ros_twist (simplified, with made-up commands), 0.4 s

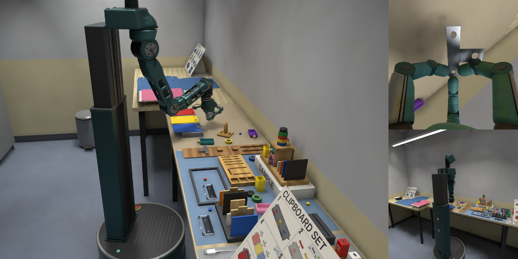R 414 364 873, 38 58 -72, 41 59 70, 14, tips 0 -16 136, 15 9 136, -11 6 134. Base. Camera 461 -1475 1569, -9 91 -40, 99 10 1

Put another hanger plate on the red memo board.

twist: {linear: {x: -0.043, y: 0.072, z: -0.002}, angular: {x: 0.07, y: 0.29, z: -0.63}}
gripper: {position: 0.000}
thumb: {thumb_x: 0.000, thumb_y: 0.000, thumb_z: 0.000}
index: {index_x: 0.000, index_y: 0.000, index_z: 0.000}
middle: {middle_x: 0.000, middle_y: 0.000, middle_z: 0.000}
cmd_vel: {linear: {x: 0.000, y: 0.000}, angular: {z: 0.000}}
